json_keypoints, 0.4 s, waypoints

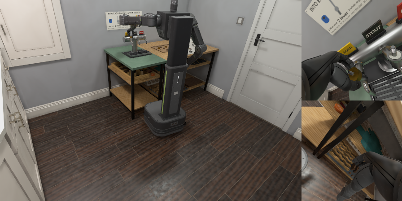R 164 -299 601, -7 -18 -98, 99 13 -10, 81, tips 13 -10 103, 18 89 104, 3 90 105, -11 90 102, -24 88 86. L 620 204 996, 0 -1 -100, -93 -37 1, 38, tips 13 -14 105, 20 -65 105, 5 -65 105, -8 -34 55, -18 -33 50. Base. Camera -1463 990 1515, 74 -39 -55, -44 -90 5
{"right": {"points": [172.8, -277.2, 718.2, 114.5, -306.1, 605.6, 213.7, -292.6, 595.7], "thumb": [12.7, -10.4, 103.3], "index": [17.7, 89.0, 104.2], "middle": [3.4, 89.7, 105.3], "ring": [-10.5, 90.0, 102.2], "little": [-23.6, 87.9, 85.7]}, "left": {"points": [620.3, 205.4, 1115.9, 593.1, 193.1, 996.0, 647.2, 214.3, 995.7], "thumb": [13.0, -14.2, 104.6], "index": [19.8, -65.1, 105.0], "middle": [5.4, -64.5, 105.4], "ring": [-8.1, -33.9, 55.1], "little": [-17.8, -32.9, 50.0]}, "base": [0.0, 0.0, 0.000]}

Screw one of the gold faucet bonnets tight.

{"right": {"points": [172.4, -276.9, 718.3, 114.3, -305.9, 605.6, 213.6, -292.4, 595.9], "thumb": [12.5, -10.3, 103.3], "index": [17.8, 89.0, 104.3], "middle": [3.3, 89.6, 105.3], "ring": [-10.6, 89.9, 102.2], "little": [-23.7, 87.8, 85.8]}, "left": {"points": [619.3, 205.5, 1115.2, 593.6, 193.6, 995.3, 644.8, 215.4, 995.1], "thumb": [13.0, -16.7, 104.6], "index": [19.8, -62.6, 105.0], "middle": [5.4, -62.0, 105.4], "little": [-17.6, -32.9, 50.1]}}
